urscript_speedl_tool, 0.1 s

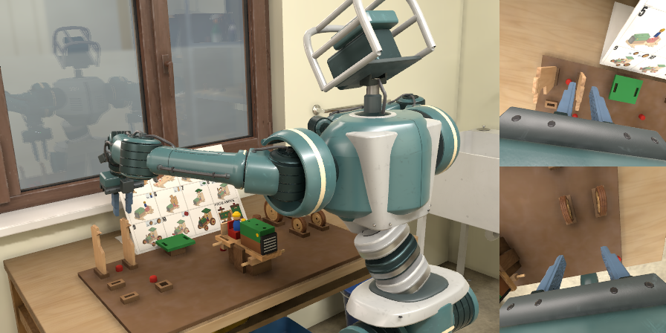R 199 476 1480, -1 100 0, 81 0 59, 62. L -382 459 1347, -14 97 20, 81 0 58, 25. Base. Camera 640, -1 25 97, 100 4 0

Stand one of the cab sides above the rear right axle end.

speedl(in_tool([0.000, 0.000, 0.000, 0.00, 0.00, 0.00]), a=5) # right
rq_move(110) # right
speedl(in_tool([-0.031, 0.002, 0.084, 0.00, 0.00, 0.00]), a=5) # left
rq_move(196) # left
set_base([0.000, 0.000, 0.00])
